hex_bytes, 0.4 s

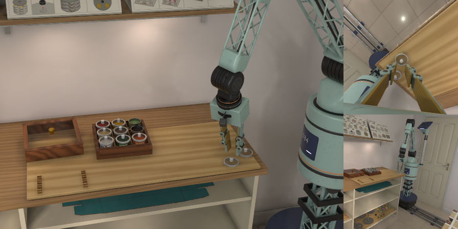R 260 982 1578, 17 95 25, -84 0 54, 32. Camera 1066, 1 47 88, 100 -2 0

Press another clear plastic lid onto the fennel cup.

8798049597E480B7EDFF7
